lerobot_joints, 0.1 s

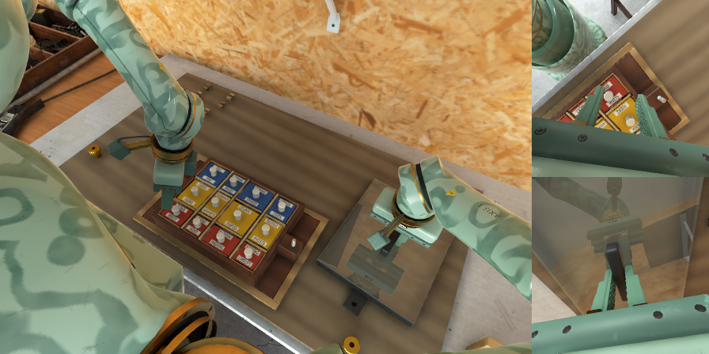R joints 110 58 -118 107 -123 72 -142, 526 -314 51, 18 -1 -98, 9 100 0, 16. L joints 127 15 -124 125 129 -78 65, 340 105 106, -16 21 -97, 79 61 0, 47. Torso joints 222. Base. Camera 114 -270 639, 53 34 -78, 54 -84 0
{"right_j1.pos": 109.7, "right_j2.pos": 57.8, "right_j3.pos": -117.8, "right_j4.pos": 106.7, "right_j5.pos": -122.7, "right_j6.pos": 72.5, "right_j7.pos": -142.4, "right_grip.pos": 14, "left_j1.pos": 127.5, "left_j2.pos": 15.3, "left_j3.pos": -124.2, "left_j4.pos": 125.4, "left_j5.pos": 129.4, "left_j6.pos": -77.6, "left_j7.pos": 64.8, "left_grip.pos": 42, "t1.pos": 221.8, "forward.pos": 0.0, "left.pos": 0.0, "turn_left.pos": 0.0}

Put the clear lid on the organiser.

{"right_j1.pos": 109.8, "right_j2.pos": 57.8, "right_j3.pos": -117.8, "right_j4.pos": 106.8, "right_j5.pos": -122.8, "right_j6.pos": 72.6, "right_j7.pos": -142.3, "right_grip.pos": 8, "left_j1.pos": 129.8, "left_j2.pos": 27.4, "left_j3.pos": -129.0, "left_j4.pos": 132.1, "left_j5.pos": 122.8, "left_j6.pos": -76.0, "left_j7.pos": 64.9, "left_grip.pos": 42, "t1.pos": 221.8, "forward.pos": -0.1, "left.pos": -0.2, "turn_left.pos": 0.0}
